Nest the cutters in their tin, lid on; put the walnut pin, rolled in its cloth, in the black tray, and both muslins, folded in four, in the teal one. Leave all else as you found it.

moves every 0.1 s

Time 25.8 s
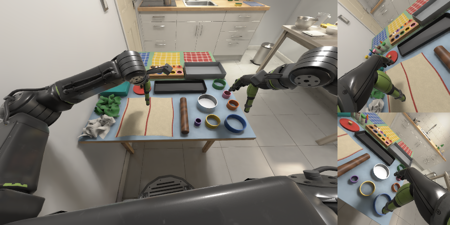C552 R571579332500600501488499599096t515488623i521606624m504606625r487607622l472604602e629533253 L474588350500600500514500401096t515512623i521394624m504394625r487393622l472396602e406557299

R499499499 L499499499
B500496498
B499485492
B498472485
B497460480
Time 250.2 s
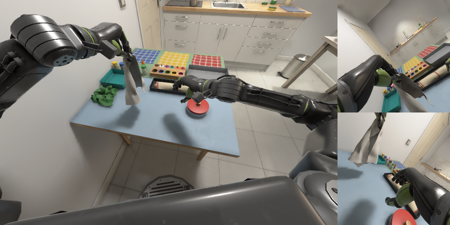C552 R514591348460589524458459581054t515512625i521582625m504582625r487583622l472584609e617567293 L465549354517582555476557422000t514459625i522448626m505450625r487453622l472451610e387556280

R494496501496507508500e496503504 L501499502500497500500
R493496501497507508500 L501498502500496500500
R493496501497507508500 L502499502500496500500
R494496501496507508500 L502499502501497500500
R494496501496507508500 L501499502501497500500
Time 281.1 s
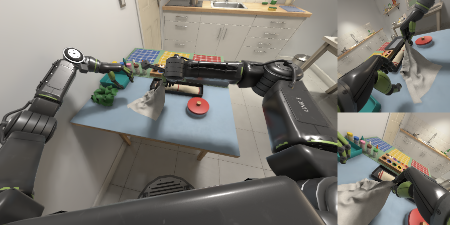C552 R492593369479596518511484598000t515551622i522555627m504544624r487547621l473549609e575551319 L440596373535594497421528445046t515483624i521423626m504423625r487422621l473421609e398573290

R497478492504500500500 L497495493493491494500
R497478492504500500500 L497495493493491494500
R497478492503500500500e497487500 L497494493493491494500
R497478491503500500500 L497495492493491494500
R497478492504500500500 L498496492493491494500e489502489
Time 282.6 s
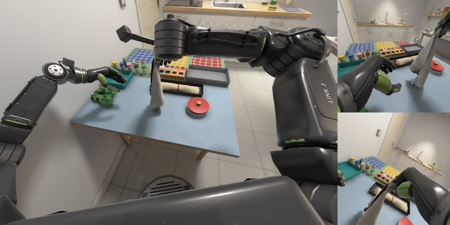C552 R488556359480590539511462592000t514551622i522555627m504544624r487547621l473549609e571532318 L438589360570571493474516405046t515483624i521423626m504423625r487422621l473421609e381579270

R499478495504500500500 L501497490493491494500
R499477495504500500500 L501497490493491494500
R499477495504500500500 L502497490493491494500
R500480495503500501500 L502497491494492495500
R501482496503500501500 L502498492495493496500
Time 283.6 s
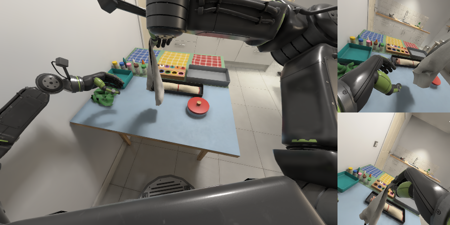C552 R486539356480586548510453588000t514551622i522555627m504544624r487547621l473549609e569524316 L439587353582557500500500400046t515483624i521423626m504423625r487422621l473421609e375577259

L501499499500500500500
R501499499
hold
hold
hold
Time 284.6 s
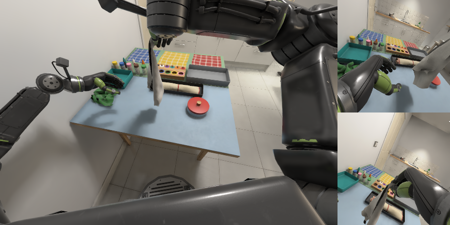C552 R487539356480586548510454588000t514551622i522555627m504544624r487547621l473549609e569524316 L439587353582557500500500400046t515483624i521423626m504423625r487422621l473421609e375577259

hold
hold
hold
hold
hold
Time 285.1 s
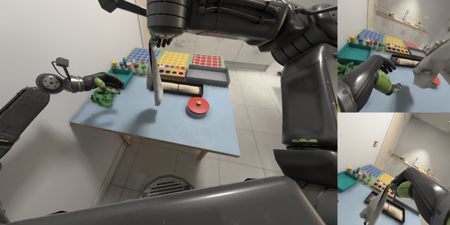C552 R487539356480586548510454588000t514551622i522555627m504544624r487547621l473549609e569524316 L439587353582557500500500400046t515483624i521423626m504423625r487422621l473421609e375577259

hold
hold
hold
hold
hold
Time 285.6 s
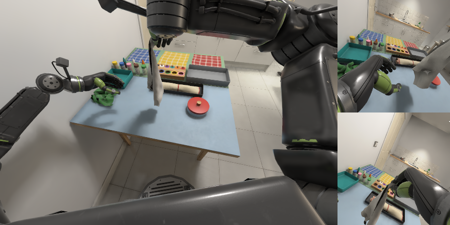C552 R487539356480586548510454588000t514551622i522555627m504544624r487547621l473549609e569524316 L439587353582557500500500400046t515483624i521423626m504423625r487422621l473421609e375577259

hold
hold
hold
hold
hold
hold
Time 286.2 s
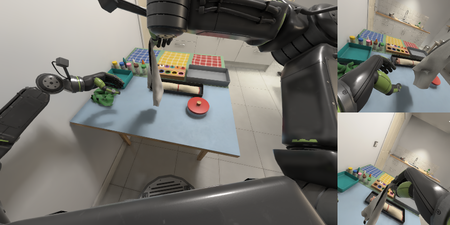C552 R487539356480586548510454588000t514551622i522555627m504544624r487547621l473549609e569524316 L439587353582557500500500400046t515483624i521423626m504423625r487422621l473421609e375577259

hold
hold
hold
hold
hold
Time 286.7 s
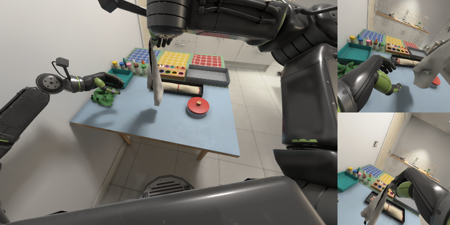C552 R487539356480586548510454588000t514551622i522555627m504544624r487547621l473549609e569524316 L439587353582557500500500400046t515483624i521423626m504423625r487422621l473421609e375577259

hold
hold
R501499500 L502498499500499500500t500495500i500505500m500504500r500504500l500504500
R501499500501501500500 L503498499500498500500i500503500m500501500r500505500l500505500
R501499500501502500500 L504498499500497499500t501482497i500510498m500505499
R501498500500503500500 L506498498501496499500t500495499i500504499m500501500
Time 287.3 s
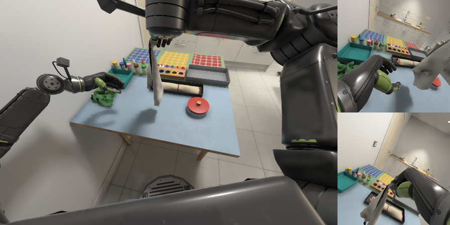C552 R487539356481585548511453587000t514551622i522555627m504544624r487547621l473549609e569524316 L440586354582557502503500400035t515476624i521428625m504425625r487427621l473425609e374577259

R501498500500504501500 L507498498501495499500t501484496i500510498m500506499
R502499500500505501500 L507498498500494499500t499508502i500496501m500501501
R502499501500506500500 L508498499500493498500
R501499502501507500500 L510497499501492498500i500494501
R501499502501507500500 L511497498501492498500
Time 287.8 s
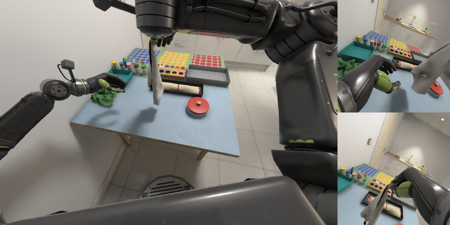C552 R487539357485585550519453586000t514551622i522555627m504544624r487547621l473549609e564522317 L443586354583554511513501401033t515476624i521429625m504428625r487427621l473425609e373577257

R501499502500507500500 L511497497501492498500e499497499
R501499502500507500500e490493499 L512497497501491498500
R502499502500507500500 L511496498501491497500
R502499501500507500500e491491497 L511497498501492497500
R501499501500507500500e491489496 L511497498501492498500
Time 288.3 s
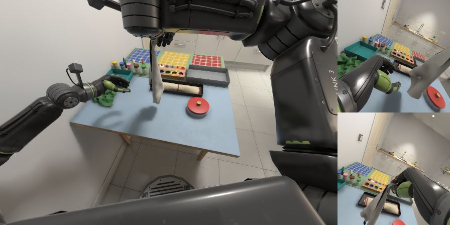C552 R487539359492585551531453583000t515551622i522555627m504544624r487547621l473549609e559519316 L449585353583550527530502405036t515479625i521428625m504428625r487427621l473425609e374578256

R501499502500507500500 L511497498501492498500
R501499502500506500500e490492497 L511496498501491498500
R502499502500506500500e491490496 L511497499501491498500
R502498502501507500500e490491496 L511497498501492497500
R501499502500507500500e489492496 L511496498501492497500
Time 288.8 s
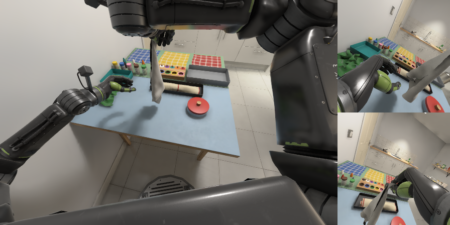C552 R487539360498585552540453579000t515551622i522555627m504544624r487547621l473549609e554515314 L454583353580546539543502410036t515479625i521428625m504428625r487427621l473425609e378586258

R501499501500507500500 L511497498501491498500
R501499502500507500500e489493496 L512497498501491498500
R501499502500507500500 L512497498501492498500
R502498502500507500500e489493496 L511497498501492498500
R502499502500507500500 L511497498501492498500
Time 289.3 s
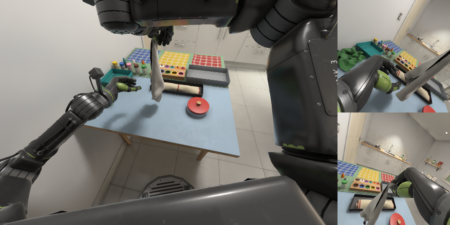C552 R488539362505585552550453573000t515551622i522555627m504544624r487547621l473549609e548511312 L460582353574542552557501418036t515479625i521428625m504428625r487427621l473425609e386595263

R501499501501506500500e490494495 L511497498501493498500
R501499501500505500500 L509497499501494498500e513508509
R501498501500504500500e493494495 L507497499501495498500e510505507
R501499501500503500500e494493495 L506497498501496499500
R501499500500502500500e495494496 L505499498500497499500
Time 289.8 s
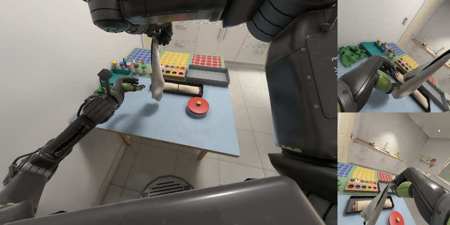C552 R488539363510585551557453567000t515551622i522555627m504544624r487547621l473549609e544507309 L464581353569537562567500426036t515479625i521428625m504428625r487427621l473425609e393599267

R502499499500502501500e497495496 L504499499500498500500
R502499499
hold
hold
hold
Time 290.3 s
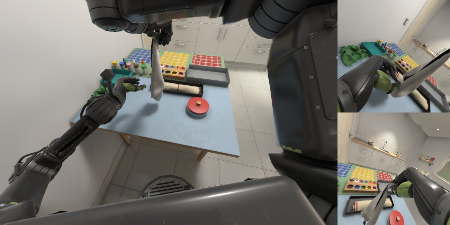C552 R488539363511585551559453566000t515551622i522555627m504544624r487547621l473549609e543506308 L465581353568537563568500427036t515479625i521428625m504428625r487427621l473425609e394600268

hold
hold
hold
L501499500
L502499501
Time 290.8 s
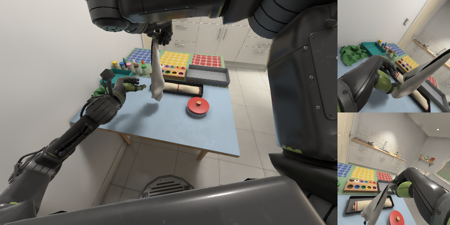C552 R488539363511585551559453566000t515551622i522555627m504544624r487547621l473549609e543506308 L465581353568537563568500427036t515479625i521428625m504428625r487427621l473425609e394600268

L503499502
L503500503
L504500504
L505500505
L505501507
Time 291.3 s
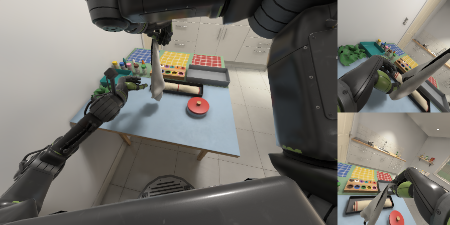C552 R488539363511585551559453566000t515551622i522555627m504544624r487547621l473549609e543506308 L466581356568538563568500427036t515479625i521428625m504428625r487427621l473425609e396600269

L505501508
L506500508
L506501507
L506501507
L506501507
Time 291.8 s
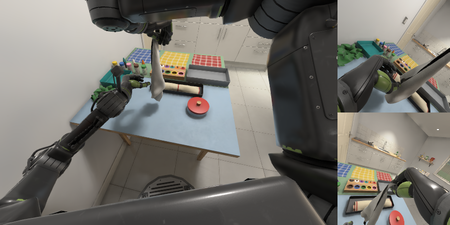C552 R488539363511585551559453566000t515551622i522555627m504544624r487547621l473549609e543506308 L469582361568537563568500427036t515479625i521428625m504428625r487427621l473425609e399601272

L506500506
L505500506
L505499505
L504499503
L503499501
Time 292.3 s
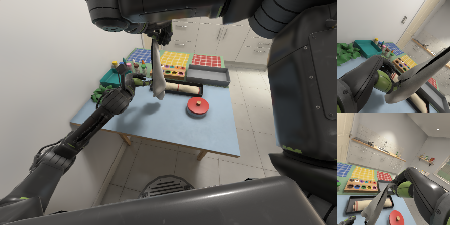C552 R488539363511585551559453566000t515551622i522555627m504544624r487547621l473549609e543506308 L471583363568537563568500427036t515479625i521428625m504428625r487427621l473425609e402601275

L502500501
hold
hold
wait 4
L502498499
L503499499
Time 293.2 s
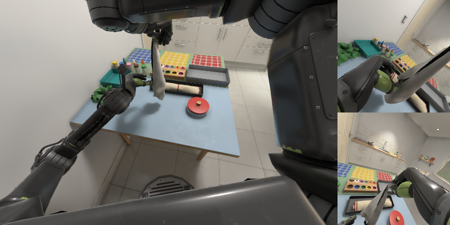C552 R488539363511585551559453566000t515551622i522555627m504544624r487547621l473549609e543506308 L472583364568537563568500427036t515479625i521428625m504428625r487427621l473425609e403602275

L504499499
L505499500
L506499501
L506499502e503498504
L505500503e502497504
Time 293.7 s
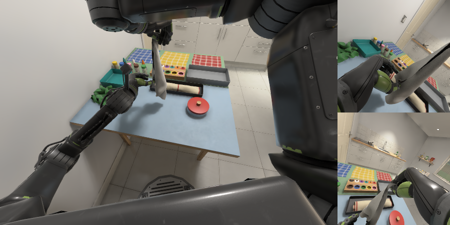C552 R488539363511585551559453566000t515551622i522555627m504544624r487547621l473549609e543506308 L474583365568538563568500427036t515479625i521428625m504428625r487427621l473425609e404602276

L503500505
L502499506
L502499506
L502499505
L502499503
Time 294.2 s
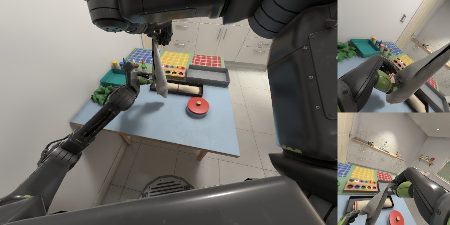C552 R488539363511585551559453566000t515551622i522555627m504544624r487547621l473549609e543506308 L475584368568538563568500427036t515479625i521428625m504428625r487427621l473425609e406601278

L501499502
L501499502
hold
hold
hold
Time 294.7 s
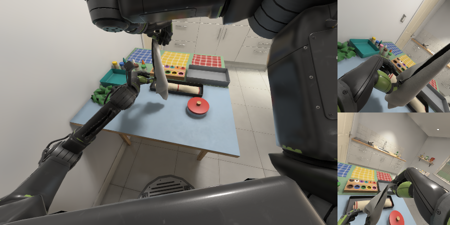C552 R488539363511585551559453566000t515551622i522555627m504544624r487547621l473549609e543506308 L475584369568537563568500427036t515479625i521428625m504428625r487427621l473425609e406601278

hold
hold
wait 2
L500499500
L499499500
L498499500
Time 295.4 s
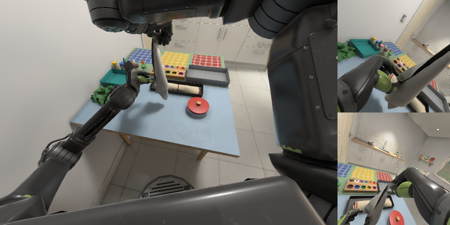C552 R488539363511585551559453566000t515551622i522555627m504544624r487547621l473549609e543506308 L474584369568537563568500427036t515479625i521428625m504428625r487427621l473425609e406601278

L498499500
L497499501
L496499502
L495499502
L494499502
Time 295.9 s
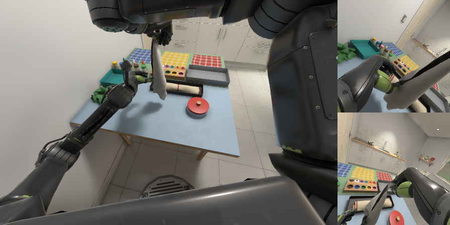C552 R488539363511585551559453566000t515551622i522555627m504544624r487547621l473549609e543506308 L472584370568538563568500427036t515479625i521428625m504428625r487427621l473425609e405600278

L494499503
L494499503
L494498502
L495498501
L497498501
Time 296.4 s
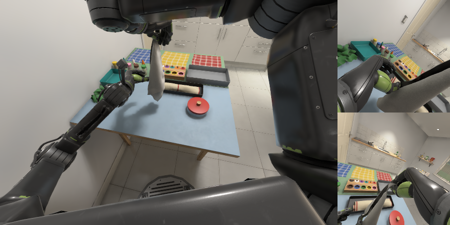C552 R488539363511585551559453566000t515551622i522555627m504544624r487547621l473549609e543506308 L468584372568537563568500427036t515479625i521428625m504428625r487427621l473425609e403600277

L498499501
L499499501
L499499500
hold
hold
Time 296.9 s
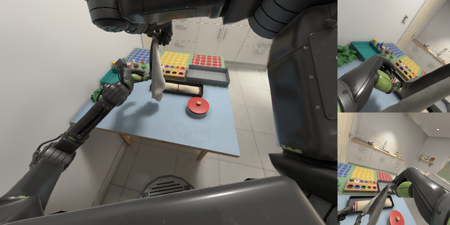C552 R488539363511585551559453566000t515551622i522555627m504544624r487547621l473549609e543506308 L467584373568537563568500427036t515479625i521428625m504428625r487427621l473425609e402599277

hold
hold
hold
hold
hold
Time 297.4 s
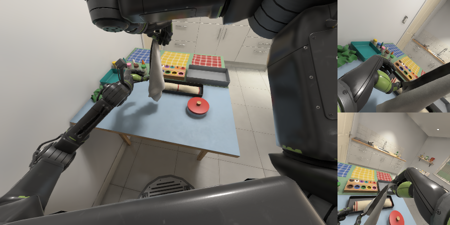C552 R488539363511585551559453566000t515551622i522555627m504544624r487547621l473549609e543506308 L467584373568538563568500427036t515479625i521428625m504428625r487427621l473425609e402599277

hold
hold
hold
hold
hold
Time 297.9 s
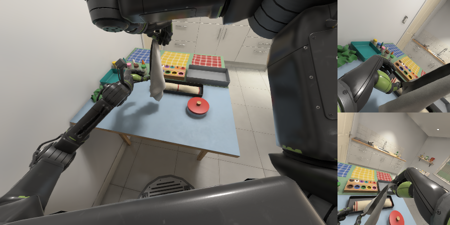C552 R488539363511585551559453566000t515551622i522555627m504544624r487547621l473549609e543506308 L467584373568538563568500427036t515479625i521428625m504428625r487427621l473425609e402599277

hold
hold
hold
hold
hold
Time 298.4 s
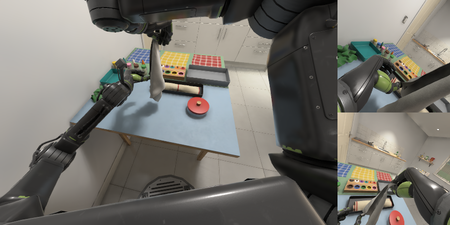C552 R488539363511585551559453566000t515551622i522555627m504544624r487547621l473549609e543506308 L467584373568537563568500427036t515479625i521428625m504428625r487427621l473425609e402599277

hold
hold
hold
hold
hold
hold
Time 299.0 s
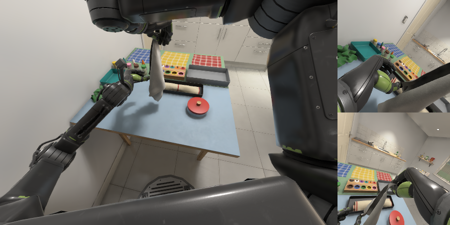C552 R488539363511585551559453566000t515551622i522555627m504544624r487547621l473549609e543506308 L467584373568538563568500427036t515479625i521428625m504428625r487427621l473425609e402599277

R501499499500499500500 Lt500505500i500495500m500495500r500495500l500495500
R501499499500498500500e502495497 L501499498
R502499499500496500500e504492495 L500499497500501500500
R502498498500494500500e508493495 L499499497500502500500
R502498498500492500500 L499498496500502500500
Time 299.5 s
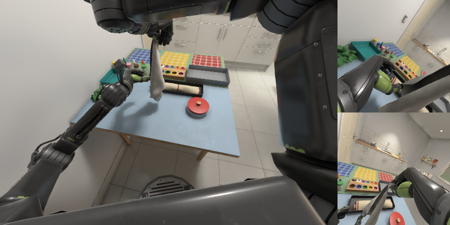C552 R488539363508585551554453570000t515551622i522555627m504544624r487547621l473549609e545503307 L467584372569538562567500426045t515483625i521423625m504423625r487422621l472421609e401599276

R502499498499491500500 L499498495500503500500e491494498
R502499498499489499500 L498498494500504501500e489493496
R501499498499487499500 L496498493500505501500e488494494
R502499498500486500500 L496498493500505501500
R502499498500486500500 L495498493499506501500
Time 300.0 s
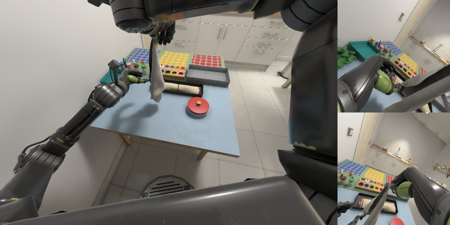C552 R488539363498586551537453580000t514552622i522555627m504544624r487547621l473549609e555503307 L465584369573539557561501421045t515483625i521423625m504423625r487422621l472421609e395596274

R502499498499486500500 L495498492499506501500
R502499498499486500500 L494498492500506501500
R502499498499486500500 L494498492500507501500
R501499498500486499500 L493498492500507501500
R501499498500486499500 L493498493499507501500
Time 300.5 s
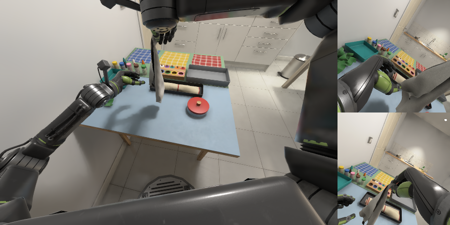C552 R492541363485587548514454588000t514552621i523555627m504544624r487547621l473549609e572508308 L466585365578540548552501414045t515483625i521423625m504423625r487422621l472421609e392593269

R502499498500486500500 L492498494499508501500
R502499499500486500500 L492498494500508502500
R502499499499486499500 L492498494500507502500
R502499498499487499500 L492498494499507501500
R501498498500487500500 L491498494499508501500e487481493
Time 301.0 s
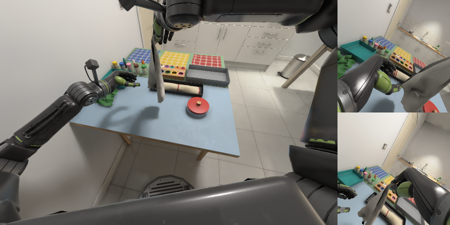C552 R492541362475588542490455589000t514552621i523555627m504544624r487547621l473549609e583513307 L461584362583543536539501408045t515483625i521423625m504423625r487422621l472421609e385586265

R501498499500486500500 L490498495500508501500e487480493
R502499499500486500500 L490497496500507501500
R502499499500486499500 L490498496499507501500
R501498499500486499500 L491498496500507501500
R501499499500486500500 L491499496500507501500
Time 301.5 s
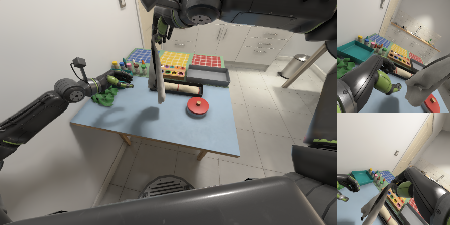C552 R492541362467588534466455583000t514552621i523554627m504544624r487547621l473549609e591518306 L456584359586544524526501403045t515483625i521423625m504423625r487422621l472421609e379577261

R501500499500486500500 L491498497500506501500
R502499499500486499500 L491498498499506501500
R502498498500486499500 L492498498499506501500e497494498
R501499499500486500500 L492497498500505501500
R501499499501487500500 L493498498500505501500
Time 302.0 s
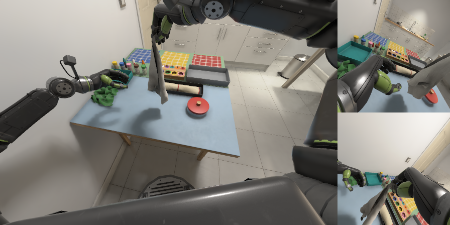C552 R492541361461589525447456572000t514552621i523554627m504544624r487547621l473549609e596523306 L451584358588546515517500401045t515483625i521423625m504423625r487422621l472421609e378574260

R501499499501487499500e503508502 L495498498500504501500
R501499499501486499500 L496498498500503500500
R501498499501486500500
R501499499500486500500
R501499499500486499500
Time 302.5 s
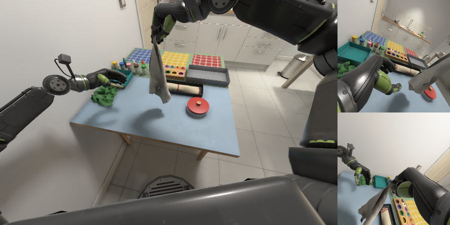C552 R488539361457589516430456556000t514553621i523554627m504544624r487547621l473549609e592527308 L444582358588547510511500401045t515483625i521423625m504423625r487422621l472421609e373573260

R500499499501486499500 L501499499
R500499499501486499500
R501499498501486500500
R501499498501486500500e491508507
R500500499501486500500
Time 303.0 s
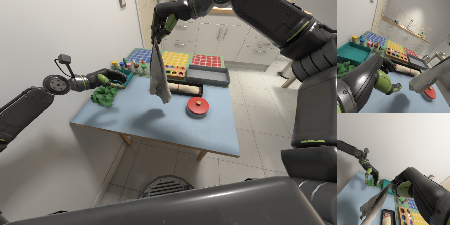C552 R487539360455589504416457533000t514553621i523554626m504544624r487547621l473549609e588534312 L444582357588547510511500401045t515483625i521423625m504423625r487422621l472421609e373573260

R500499499501486499500
R500499499501486499500
R501499499501486500500
R501499499501486500500
R500499498501486500500
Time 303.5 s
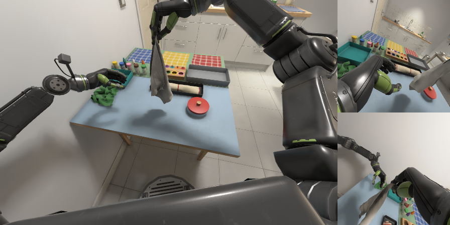C552 R487539359456590494410457511000t514553621i523554626m504545624r487547621l473549609e580537316 L444582357588547510511500401045t515483625i521423625m504423625r487422621l472421609e373573260

R500499498501486499500
R500499499501488499500
R500499499501490500500
R501499499500492500500
R501499499500493500500
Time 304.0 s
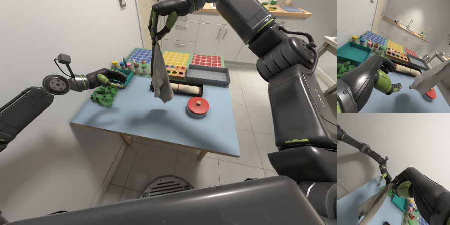C552 R487539359459590485410458489000t514553621i523554626m504545624r487547621l473549609e571538319 L444582357588547510511500401045t515483625i521423625m504423625r487422621l472421609e373573260

R501499499501495500500
R501499498501497500500
hold
R501499499500499500500
hold
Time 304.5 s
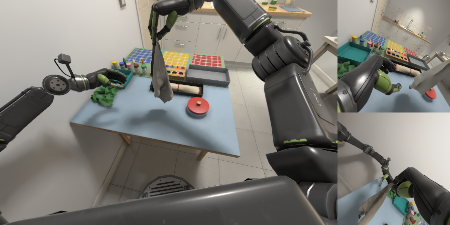C552 R487539359460590484411458484000t514553621i523554626m504545624r487547621l473549609e568538320 L444582357588547510511500401045t515483625i521423625m504423625r487422621l472421609e373573260

hold
hold
L502499499t500496500i500503500m500503500r500503500l500502500
L503499498500499500500t501493499i500502500m500502499r500504500l500504500
L504499497501497500500t501483497i500507499m500504499
L504498497501496499500t500495499i500502500m500501500
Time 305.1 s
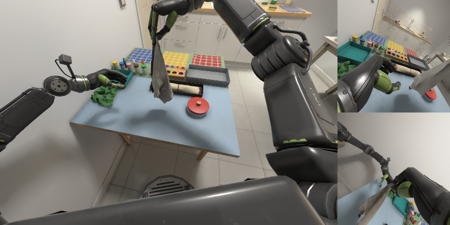C552 R487539359460590484411458484000t514553621i523554626m504545624r487547621l473549609e568538320 L445582357588546512513500401035t515476624i521426625m504426625r487426621l472424609e373572259

L505499496500495499500t501489498i500506499m500504500
L506499495501493499500t500509502i500498501m500500501
L508499494501492498500
L510499493501491497500
L510499493501491497500
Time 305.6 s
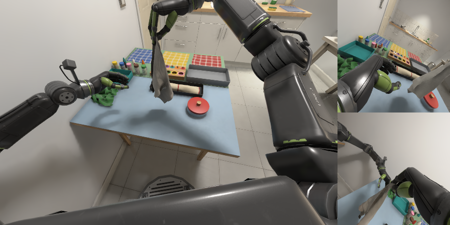C552 R487539359460590484411458484000t514553621i523554626m504545624r487547621l473549609e568538320 L448582355587543524526501403037t515479625i521427626m504427626r487426621l472424609e371572256

L510498493502491497500
L510499493501491498500
L509498494501491498500
L509498494502491497500
L510499494502491497500
